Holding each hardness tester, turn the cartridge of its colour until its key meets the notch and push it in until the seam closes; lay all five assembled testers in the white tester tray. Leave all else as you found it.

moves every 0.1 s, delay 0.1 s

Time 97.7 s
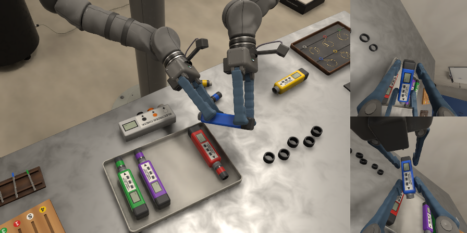C551 R521661377551521417450428451034e412630463 L537655369501555417450428452047e587605489

L501486534499508495500e526488522
L500494538498517490500
L499505539497526484500
L498515540495533480500
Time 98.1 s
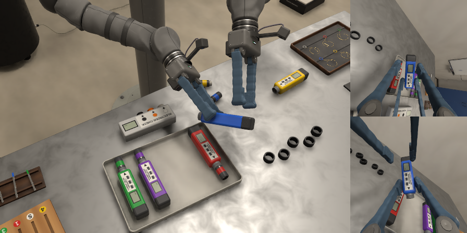C551 R521661377551521417450428451034e412630463 L537652382492554416435434464047e597601498

L496521542494537477500
L495525544493539476500
L493527545491540475500
L492529546490540476500
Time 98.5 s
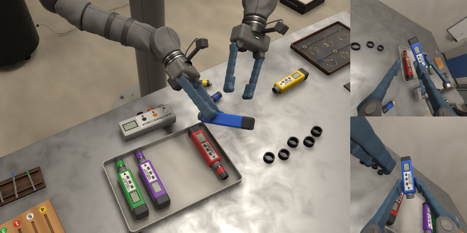C551 R521661377551521417450428451034e412630463 L536660397470552420410456505047e606599510

L491531547489540477500
L490532547489539478500
L490533547489539479500
L490530543490535482500
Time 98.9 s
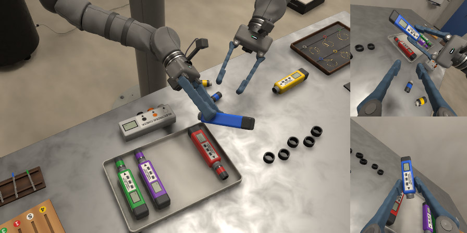C551 R521661377551521417450428451034e412630463 L533669412452553430413481546047e609596515

L492525535493529486500
L495518524495520491500
L497510512
hold
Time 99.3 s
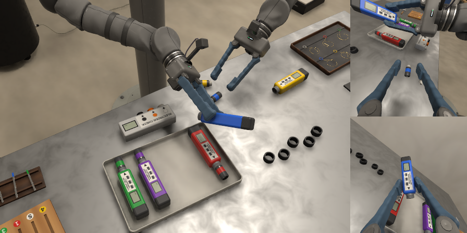C551 R521661377551521417450428451034e412630463 L530678423439555443432500573047e609593516

hold
hold
hold
hold
L498510499500500500497
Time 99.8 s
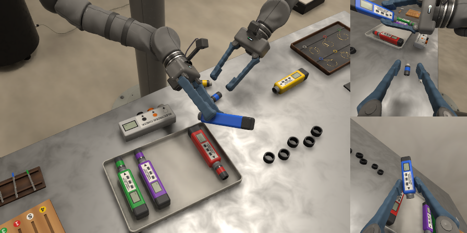C551 R521661377551521417450428451034e412630463 L530678423439556443432500573047e609592515

L496521497
L494529496
L494529496
L496523497
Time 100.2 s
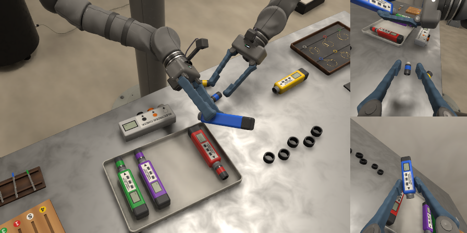C551 R521661377551521417450428452034e412630463 L528686422439556444432500574044e607600513

L498516498
L499508498
hold
hold
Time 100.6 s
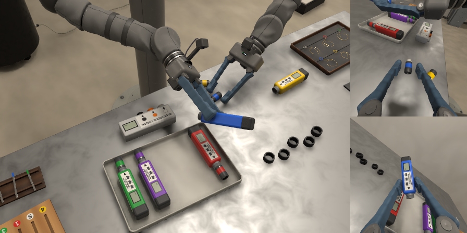C551 R521661377551521417450428451034e412630463 L528690421439555444432500574044e607604513

hold
L500500501500500500460
L500500501500500500460
L500500500500500500460
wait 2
L500500500500500500475
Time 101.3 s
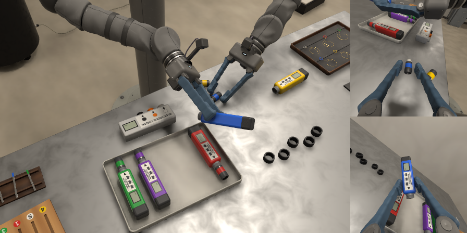C551 R521661377551521417450428451034e412630463 L528690421439555444432500573021e607604513

hold
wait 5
L500488500
R500500500500501499500 L500476500
R500500501503502495500 L499466499501498502500
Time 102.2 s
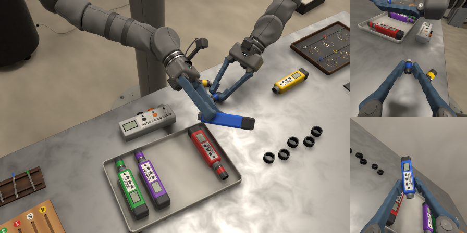C551 R521661377551521417450428452034e412630463 L528688422439555443432500573020e607601513

R499499502507504490500 L497464496502495505500
R499499503512506482500 L495469493502490510500
R498498504517509474500 L493475490502487515500
R498499504521510468500 L493482488502484518500
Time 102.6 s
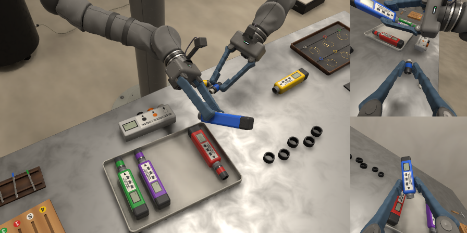C551 R520661378550522416437442448034e412634465 L526677420440552440427493568020e609599516

R497498504522511466500 L494485487502482519500
R497499504522512466500 L494487487502481519500
R498499505523512466500 L494487487502481520500
R498499505524512464500 L495487486502481521500
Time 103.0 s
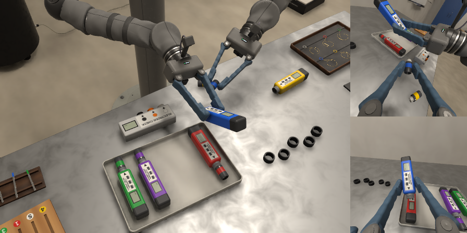C551 R520661379548525416417482447034e413640469 L524672416442542430419476553020e610610521

R497498505525513462500 L494487486502480521500
R497498506525513462500 L494487485502479522500
R497498507524513463500 L494487485502479521500e473562517
R497499508521511468500 L496489484501482518500e472553511
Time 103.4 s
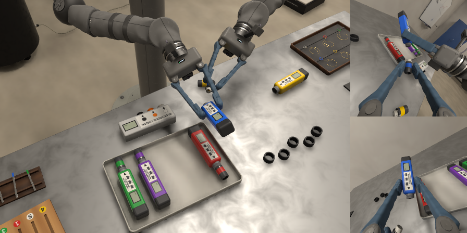C551 R519660381547530417416542467034e416651478 L521667410452530418418450529020e603634528

R498500509516509475500 L497491485501485514500
R499501509510506485500 L498494487501491509500
R500502508505503492500 L498496490500495505500
hold
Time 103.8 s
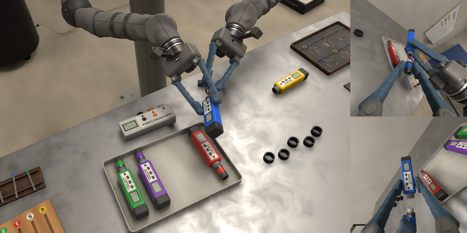C551 R518660384548532418429569486034e418656483 L520664405461525411424437516020e596645529

hold
hold
hold
L500500497
L500500495500500501500
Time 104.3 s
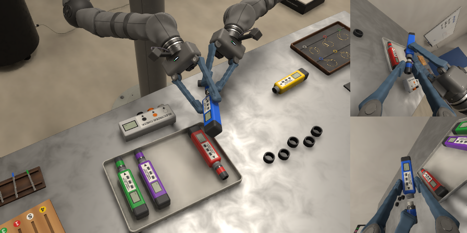C551 R518660385548531418430571486034e418657483 L520663404462524411424436515020e595645529

L500499494
L500499495
L499499495
L499499495
